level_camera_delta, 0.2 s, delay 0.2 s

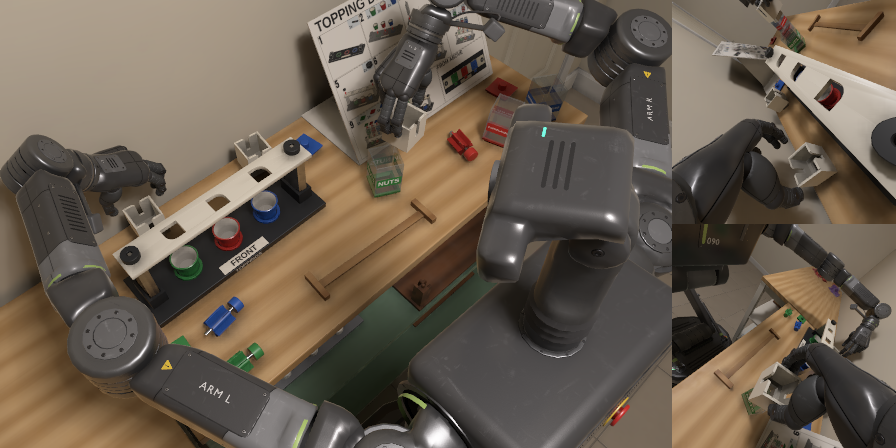R 114 712 708, 1 100 0, -62 0 -78, 48, tips 15 16 124, 24 78 125, 7 79 125, -10 43 56, -22 41 51. L -356 793 598, -16 97 20, -79 -1 -62, 68, tips 15 -5 124, 24 -88 125, 6 -88 125, -10 -40 66, -21 -39 59. Base. Camera 905, -1 83 56, 100 1 0

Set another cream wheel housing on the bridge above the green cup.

R401474471500506501485t503538489i499480496m499481495r500501500l500500500 L500501500500500500499t500500500i500500500m500500500r500500500l500500500 B500500500
